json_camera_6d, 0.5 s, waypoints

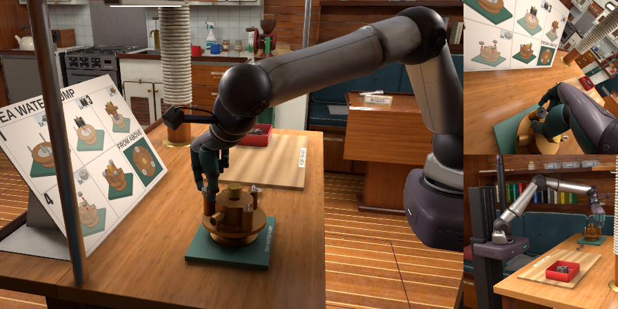R -49 66 725, -2 94 35, -44 -33 84, 21, tips 15 22 125, 15 72 125, 7 43 74, -10 41 66, -22 40 59. Base. Camera 432, 1 -93 -36
{"arm": {"position": [-0.049, 0.066, 0.725], "rotation": [-0.899, 0.134, -0.417, -0.437, -0.325, 0.839], "gripper": 0.021, "thumb": [0.015, 0.022, 0.125], "index": [0.015, 0.072, 0.125], "middle": [0.007, 0.043, 0.074], "ring": [-0.010, 0.041, 0.066], "little": [-0.022, 0.040, 0.059]}, "base": [0.000, 0.000, 0.000]}

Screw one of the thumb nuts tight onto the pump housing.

{"arm": {"position": [-0.041, 0.059, 0.735], "rotation": [-0.403, 0.314, -0.860, -0.915, -0.160, 0.370], "gripper": 0.020, "thumb": [0.015, 0.022, 0.125], "index": [0.015, 0.072, 0.125], "middle": [0.007, 0.044, 0.075], "ring": [-0.010, 0.040, 0.066], "little": [-0.022, 0.040, 0.058]}, "base": [0.000, 0.000, 0.000]}
